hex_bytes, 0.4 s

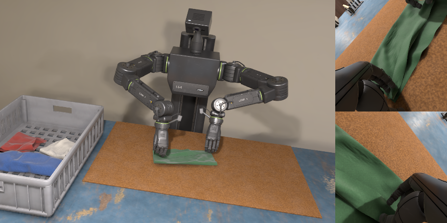R 56 784 1283, -4 94 33, 9 33 -94, 9, tips 13 24 104, 13 54 105, 6 37 61, -8 34 55, -18 33 49. L 271 787 1371, 4 99 17, 23 -17 96, 36, tips 13 -15 104, 17 -64 105, 4 -64 105, -10 -64 102, -23 -66 92. Base. Camera 807, 4 41 91, 99 -10 0

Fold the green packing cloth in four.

8037A982D800800800DB67FF7CA81980083C81B8077FF81480080080B7FB80080A8008008008008008008E8800800800800800800800800800800800800800800800800800800
